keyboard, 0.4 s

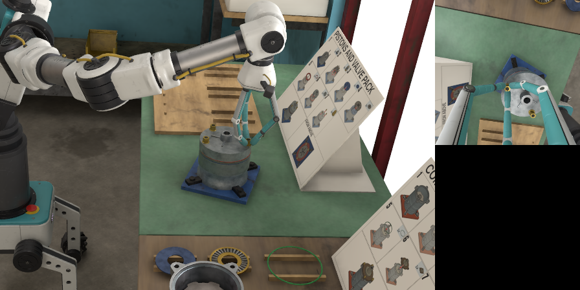R 145 780 1283, 0 100 1, -97 0 26, 8, tips 0 -11 199, 9 5 199, -9 5 199. Base. Camera 908, 5 53 85, 100 -9 0

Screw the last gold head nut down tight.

> e52 x8
